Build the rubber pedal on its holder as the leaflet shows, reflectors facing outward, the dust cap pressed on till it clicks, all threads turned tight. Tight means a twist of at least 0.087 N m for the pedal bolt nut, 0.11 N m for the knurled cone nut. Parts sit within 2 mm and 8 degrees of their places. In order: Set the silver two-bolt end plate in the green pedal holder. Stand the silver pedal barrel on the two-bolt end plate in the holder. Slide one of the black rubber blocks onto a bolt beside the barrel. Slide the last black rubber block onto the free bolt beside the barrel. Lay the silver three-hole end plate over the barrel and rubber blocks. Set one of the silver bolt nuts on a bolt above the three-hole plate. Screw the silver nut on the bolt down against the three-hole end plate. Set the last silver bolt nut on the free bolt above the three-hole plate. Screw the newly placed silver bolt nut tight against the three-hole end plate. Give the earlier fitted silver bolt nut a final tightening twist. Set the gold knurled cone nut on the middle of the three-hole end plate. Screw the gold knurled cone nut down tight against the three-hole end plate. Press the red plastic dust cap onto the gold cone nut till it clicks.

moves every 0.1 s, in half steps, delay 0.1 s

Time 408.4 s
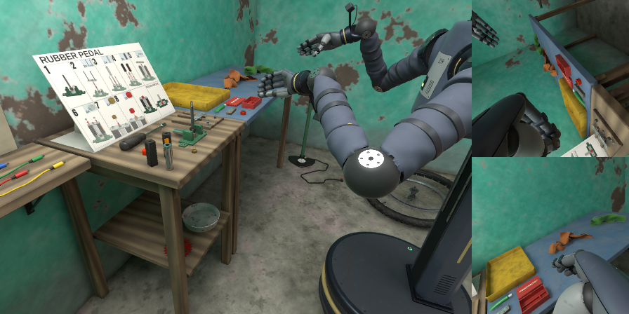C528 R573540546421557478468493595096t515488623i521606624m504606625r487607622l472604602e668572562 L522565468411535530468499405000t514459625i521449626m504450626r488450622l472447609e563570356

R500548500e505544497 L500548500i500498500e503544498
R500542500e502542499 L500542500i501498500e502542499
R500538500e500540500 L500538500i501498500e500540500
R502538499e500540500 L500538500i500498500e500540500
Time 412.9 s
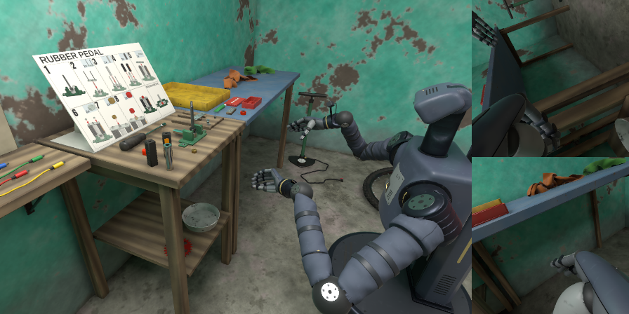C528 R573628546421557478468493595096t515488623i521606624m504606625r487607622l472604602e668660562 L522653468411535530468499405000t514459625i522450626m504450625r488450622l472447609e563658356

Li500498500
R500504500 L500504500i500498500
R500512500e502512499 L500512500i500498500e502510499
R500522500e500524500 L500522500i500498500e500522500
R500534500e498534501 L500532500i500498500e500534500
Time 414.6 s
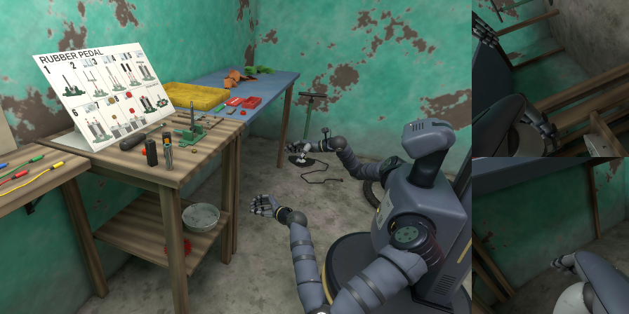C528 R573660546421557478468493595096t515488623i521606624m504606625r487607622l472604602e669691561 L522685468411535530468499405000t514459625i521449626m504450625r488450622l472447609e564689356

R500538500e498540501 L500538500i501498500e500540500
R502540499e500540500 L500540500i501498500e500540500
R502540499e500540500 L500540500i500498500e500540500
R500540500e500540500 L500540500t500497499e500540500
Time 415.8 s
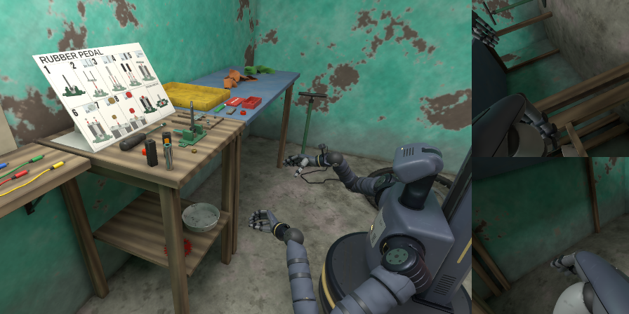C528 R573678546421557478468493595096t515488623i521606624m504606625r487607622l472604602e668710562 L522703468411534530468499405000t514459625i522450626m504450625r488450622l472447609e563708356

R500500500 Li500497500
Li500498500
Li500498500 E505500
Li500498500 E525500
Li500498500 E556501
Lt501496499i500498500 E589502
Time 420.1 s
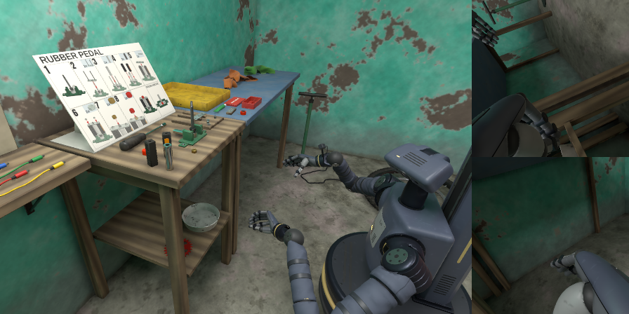C528 R573678546421557478468493595096t515488623i521606624m504606625r487607622l472604602e668710562 L522704467411535528470499405000t514460625i522448626m504448626r487446622l472445610e564708356

L483542429503466495500t501536499i499467499m500466498r501466497l501471496
L480544420503464495500i498480497
L478544418503462495500t500509498i499487497m500491498l501492497
L478546420504462493500i500490497l501495498
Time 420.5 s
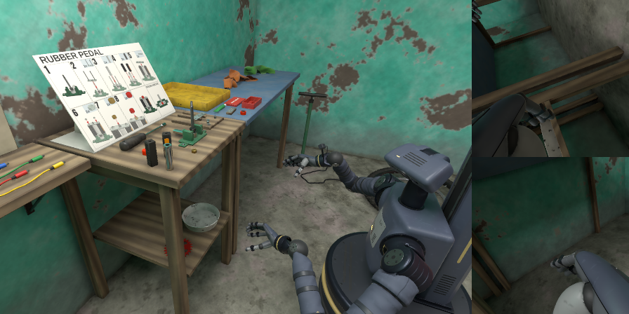C528 R573678546421557478468493595096t515488623i521606624m504606625r487607622l472604602e668710562 L518712452408538508492502400077t515501625i521412629m504407626r487405622l471407608e572714349

L477548422504462493500
L475548421502462494500i500493497
L474548425502462494500
L472548426502464494500i500495498
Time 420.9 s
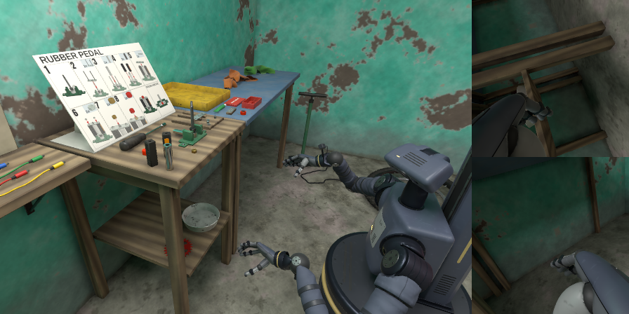C528 R573678546421557478468493595096t515488623i521606624m504606625r487607622l472604602e668710562 L513723433411543483521505402083t515503624i521406627m504404625r488403621l472403606e581719343

L467548427503464495500i500495498
L464548431503464495500i500495498
L464550433502466494500e513510499
L462550434502468494500i500496498e508508502
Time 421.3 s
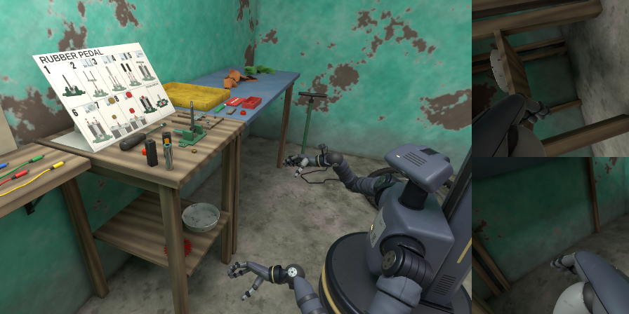C528 R573678546421557478468493595096t515488623i521606624m504606625r487607622l472604602e668710562 L507734416421548461547506412083t515503624i521404627m504404625r488403621l472403606e587722341

L459550435503468495500i500496498e506512508
L457550437503468495500i500496498e503514513
L457550437502468494500e499514518
L456550439502468494500e496512522
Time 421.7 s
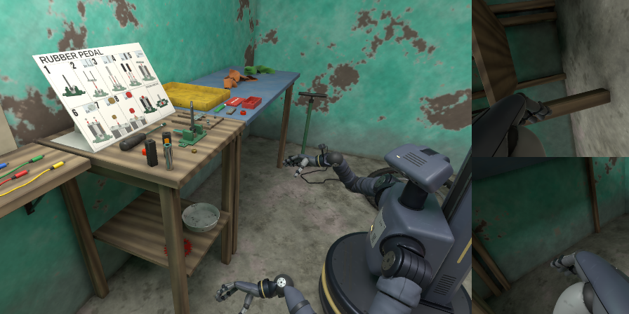C528 R573678546421557478468493595096t515488623i521606624m504606625r487607622l472604602e668710562 L498745400436552444568505427084t515503624i521404627m504404625r488403621l472403606e588724342

L454550440503470497500i501496498
L453550442503470497500i501496498
L453550442503470495500i500496498
L454550440503470495500i500496498
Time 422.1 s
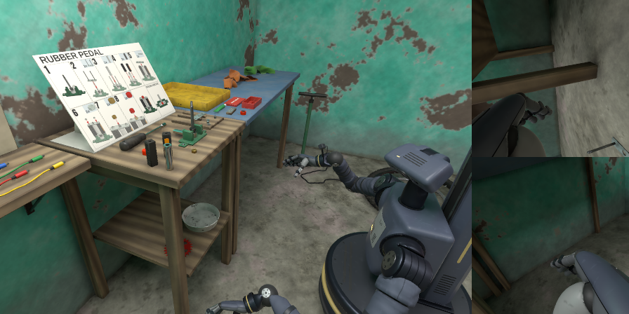C528 R573678546421557478468493595096t515488623i521606624m504606625r487607622l472604602e668710562 L489757386453555431584503445084t515503624i521404627m504404625r488403621l472403606e587727348

L454548440502470494500i500496498
L461540452501476496500i500496498
L472530466502484499500i500496498
L484516481502492499500i500496498
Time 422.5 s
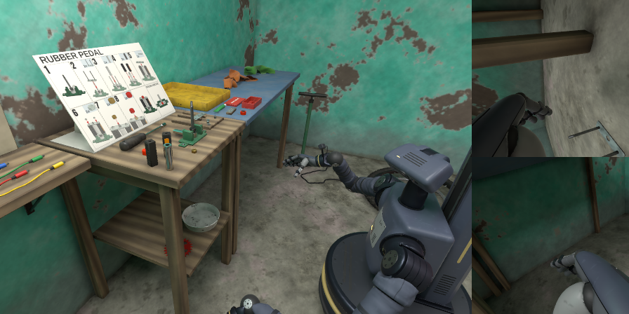C528 R573678546421557478468493595096t515488623i521606624m504606625r487607622l472604602e668710562 L480767373471558424594500465084t515503624i521404627m504404625r488403621l472403606e582728356

hold
L500498500
Li501496498
L501500498i501496498
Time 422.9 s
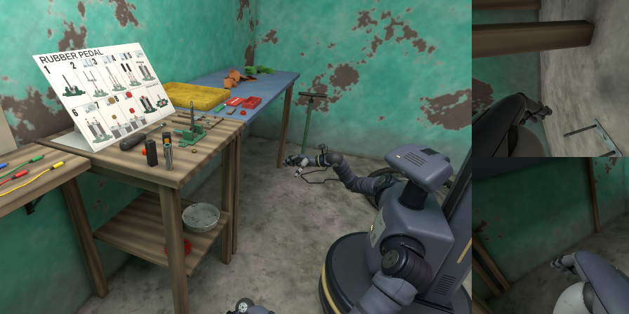C528 R573678546421557478468493595096t515488623i521606624m504606625r487607622l472604602e668710562 L478769371475559423595500468084t515503624i521404627m504404625r488403621l472403606e580728358

L497514489495500503500i500496498
L493530478491500504500i500496498
L491542471489500503500i500496498
L491544464486500505500i500496498
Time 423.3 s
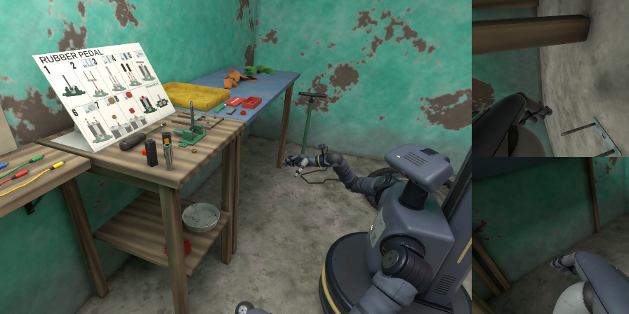C528 R573678546421557478468493595096t515488623i521606624m504606625r487607622l472604602e668710562 L477773368474556421595500468084t515503624i521404627m504404625r488403621l472403606e581729358

L491540464486500505500i500496498
L490532468491500504500i500496498
L491524471493500502500
L493520471493500502500
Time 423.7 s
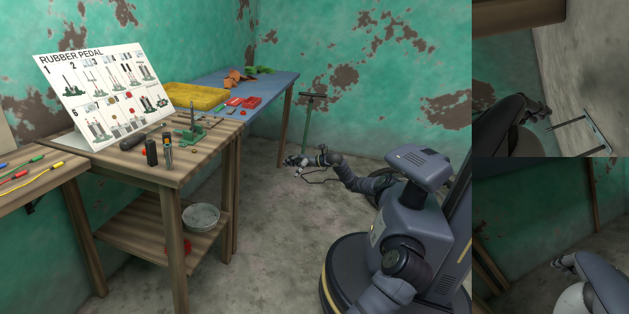C528 R573678546421557478468493595096t515488623i521606624m504606625r487607622l472604602e668710562 L475781360473548417595500469084t515503624i521404627m504404625r488403621l472403606e580729361

L491516473495502503500
L492514477498502501500
L496508484498500501500
hold
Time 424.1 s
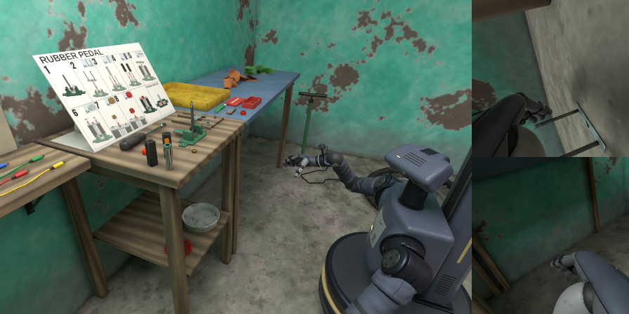C528 R573678546421557478468493595096t515488623i521606624m504606625r487607622l472604602e668710562 L473785354471544415595500468084t515503624i521404627m504404625r488403621l472403606e578728363

hold
Lt500496500i500495498m500504500r500504500l501503501
Lt500494500i500497498m500505500r500506500l501504502
Lt500494500m500505500r500506500
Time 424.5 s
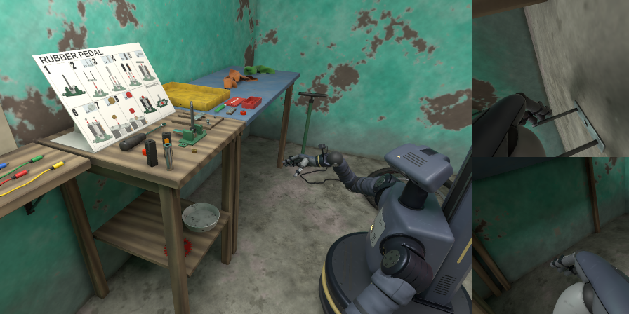C528 R573678546421557478468493595096t515488623i521606624m504606625r487607622l472604602e668710562 L473785354471543415595500468080t515501624i520404627m504406625r488406621l472405607e578728363

Lt500495500m500505500r500506500l500506502
Lt500495500i501496498m500505500r500506500l500509502
Lt500495500m500505500r500506500
Lt500495500i500491498m500505500r500505500l500505500
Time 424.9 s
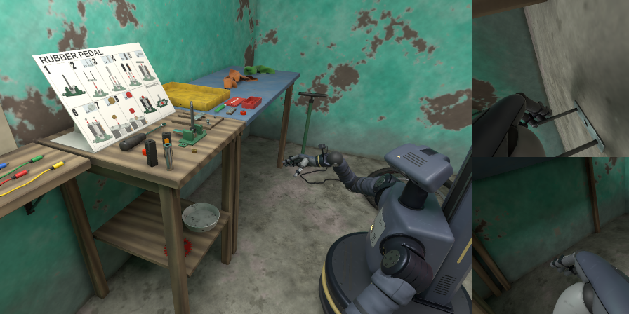C528 R573678546421557478468493595096t515488623i521606624m504606625r487607622l472604602e668710562 L473785354471543415595500468070t515494624i521405627m504413625r488414621l473414609e578728363

Lt500495500m500505500r500505500l500504500
Lt500495500i500493498m500505500r500505500l500504500
Lt500496500m500505500r500505500l500504500
Lt500496500m500505500r500505500l500504500
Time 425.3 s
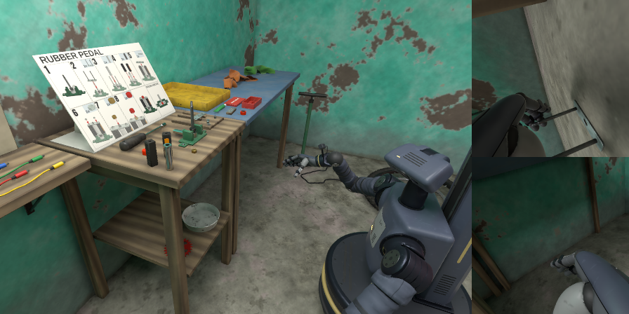C528 R573678546421557478468493595096t515488623i521606624m504606625r487607622l472604602e668710562 L473785354471543415595500468064t515488624i521398625m504419625r488420621l473419609e578728363

Lt500496500m500505500r500505500l500504500
Lm500505500r500505500l500504500
Lt500496500m500505500r500504500l500504500
Lt500501500m501500500r500497501l500498500
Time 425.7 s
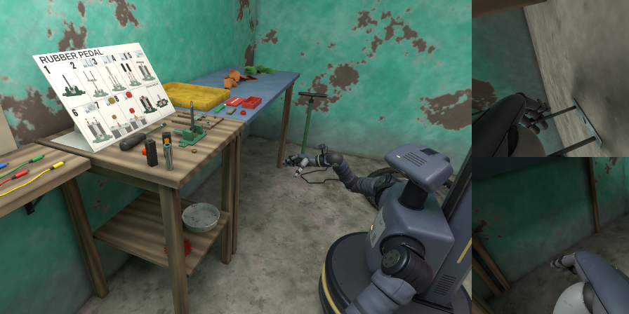C528 R573678546421557478468493595096t515488623i521606624m504606625r487607622l472604602e668710562 L473785354471543415595500468058t515485624i521397625m504425625r488426621l473425609e578728363

Lt500495500i500502501m500501500r500488500l500488500
Lt501490498i500505501m500502499r500489500
Lt501486498i500506502m500504499
Lt501490498i500504501
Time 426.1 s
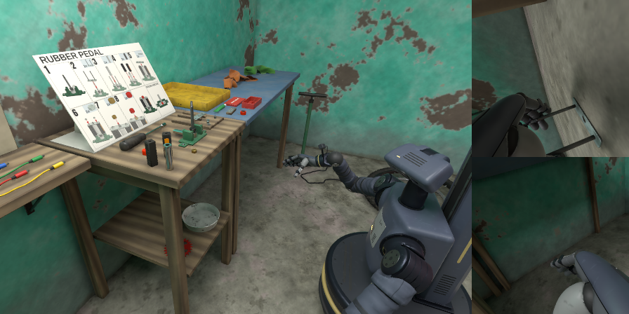C528 R573678546421557478468493595096t515488623i521606624m504606625r487607622l472604602e668710562 L473785354471543415595500468050t515479624i521401626m504426625r488416622l473414609e578728363

Lt500491499i500506501m500505500r500503500l500503500
Lm500505499r500504500l500504500
Li500504500
Lt500493499m500504499r500502500l500502500
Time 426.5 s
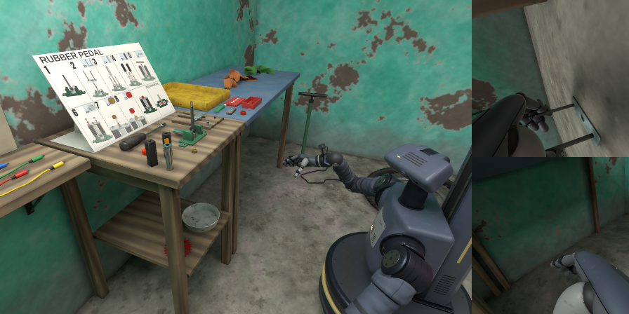C528 R573678546421557478468493595096t515488623i521606624m504606625r487607622l472604602e668710562 L473785354471543415595500468040t515473623i521406627m504429625r488419622l473417609e578728363

hold
L500486500t501493499i500502500m500504500r500502500
L500470500m500505500l500501500
L498460499
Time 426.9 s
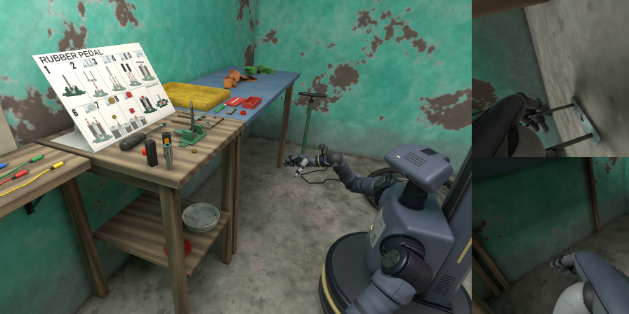C528 R573678546421557478468493595096t515488623i521606624m504606625r487607622l472604602e668710562 L473783354471543415595500468038t516472623i521407627m504430625r488421622l473418609e578728362

L498460499t500492498i500504500r500501500l500502500
L500460500
L500464500e500488477
L500478500m501505499r500501500l500501500
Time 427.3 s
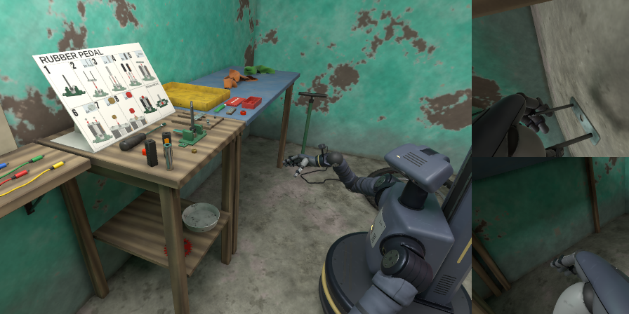C528 R573678546421557478468493595096t515488623i521606624m504606625r487607622l472604602e668710562 L473775354471544415595500468036t516471623i521408626m504431625r488422622l473420609e580727357

hold
L500498500
hold
L501498502
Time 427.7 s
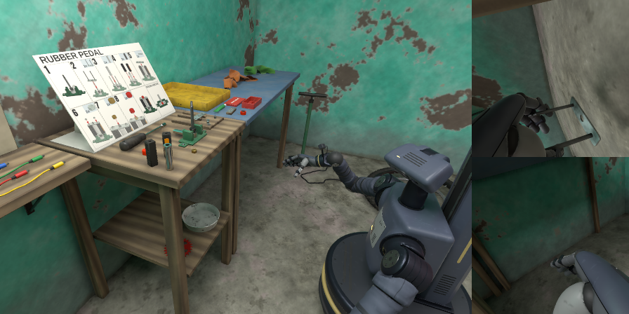C528 R573678546421557478468493595096t515488623i521606624m504606625r487607622l472604602e668710562 L473773354471543415595500468036t516471623i521408626m504432625r488423622l473421609e579726355

L509488513501506498500
L518476527501514498500
L527462540501520498500
L536454551501524496500
